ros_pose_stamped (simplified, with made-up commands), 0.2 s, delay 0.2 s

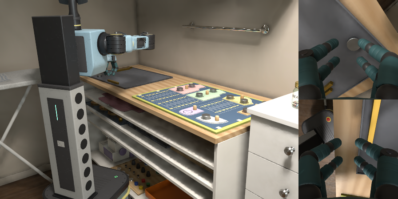R 388 37 87, -11 5 -99, 90 -42 -12, 22, tips 19 -19 131, 19 19 131, -19 19 131, -19 -19 131. L 561 235 86, 0 0 -100, -26 97 0, 31, tips 19 24 131, 19 -24 131, -19 -24 131, -19 24 131. Base. Camera -1195 -1038 506, 85 42 -31, 43 -90 -4
right_pose: {position: {x: 0.3881, y: 0.0366, z: 0.0869}, orientation: {x: -0.842, y: -0.537, z: 0.032, w: 0.048}}
right_gripper: {position: 0.0216}
right_thumb: {thumb_x: 0.0187, thumb_y: -0.0187, thumb_z: 0.1313}
right_index: {index_x: 0.0186, index_y: 0.0191, index_z: 0.1311}
right_middle: {middle_x: -0.0186, middle_y: 0.0186, middle_z: 0.1310}
right_ring: {ring_x: -0.0186, ring_y: -0.0186, ring_z: 0.1310}
left_pose: {position: {x: 0.5611, y: 0.2352, z: 0.0855}, orientation: {x: -0.132, y: 0.991, z: -0.001, w: 0.001}}
left_gripper: {position: 0.0312}
left_thumb: {thumb_x: 0.0188, thumb_y: 0.0237, thumb_z: 0.1314}
left_index: {index_x: 0.0186, index_y: -0.0237, index_z: 0.1310}
left_middle: {middle_x: -0.0186, middle_y: -0.0238, middle_z: 0.1312}
left_ring: {ring_x: -0.0186, ring_y: 0.0239, ring_z: 0.1314}
base: {forward: 0.0000, left: 0.0000, turn_left: 0.000}

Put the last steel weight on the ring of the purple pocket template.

right_pose: {position: {x: 0.3874, y: 0.0343, z: 0.0874}, orientation: {x: -0.841, y: -0.537, z: 0.031, w: 0.050}}
right_gripper: {position: 0.0220}
right_thumb: {thumb_x: 0.0187, thumb_y: -0.0188, thumb_z: 0.1314}
right_index: {index_x: 0.0186, index_y: 0.0194, index_z: 0.1312}
right_middle: {middle_x: -0.0186, middle_y: 0.0188, middle_z: 0.1311}
right_ring: {ring_x: -0.0186, ring_y: -0.0192, ring_z: 0.1312}
left_pose: {position: {x: 0.5605, y: 0.2328, z: 0.0867}, orientation: {x: -0.132, y: 0.991, z: 0.000, w: 0.001}}
left_thumb: {thumb_x: 0.0188, thumb_y: 0.0239, thumb_z: 0.1315}
left_index: {index_x: 0.0186, index_y: -0.0236, index_z: 0.1316}
left_middle: {middle_x: -0.0186, middle_y: -0.0238, middle_z: 0.1314}
left_ring: {ring_x: -0.0186, ring_y: 0.0240, ring_z: 0.1316}
base: {forward: 0.0032, left: 0.0044, turn_left: 0.014}
